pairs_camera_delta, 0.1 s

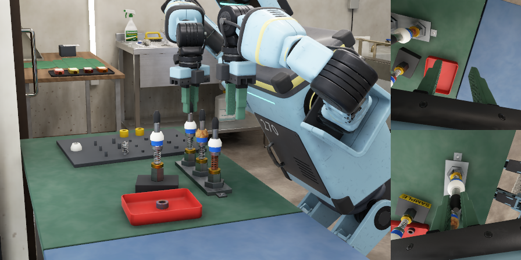R -15 -64 1612, 0 97 25, 77 -16 61, 17. L 93 -43 1300, -1 97 25, 34 24 -91, 46. Base. Camera 531, 1 -97 -25

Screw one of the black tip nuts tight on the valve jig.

R: position x=+0 y=-2 z=+0 rotation rx=+0.1 ry=-17.2 rz=-4.5 grip=+10 | L: position x=+0 y=+0 z=+0 | base forward=+0 left=+0 turn_left=+0.0
